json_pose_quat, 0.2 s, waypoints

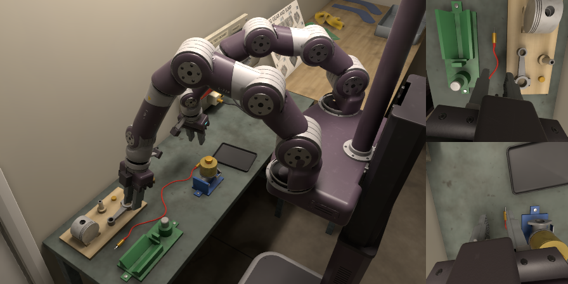R 463 36 113, 3 -25 -97, -99 -11 0, 31. L 446 387 121, 5 24 -97, 98 -18 0, 27. Base. Camera -120 880 959, 40 -65 -64, -84 -54 3
{"right": {"position": [0.463, 0.036, 0.113], "rotation": [0.084, 0.740, -0.661, 0.095], "gripper": 0.031}, "left": {"position": [0.446, 0.387, 0.121], "rotation": [0.079, -0.764, -0.633, -0.097], "gripper": 0.027}, "base": [0.000, 0.000, 0.000]}

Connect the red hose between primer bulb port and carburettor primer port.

{"right": {"position": [0.457, 0.053, 0.079], "rotation": [0.087, 0.692, -0.711, 0.084]}, "left": {"position": [0.443, 0.422, 0.082], "rotation": [0.084, -0.732, -0.669, -0.092]}}
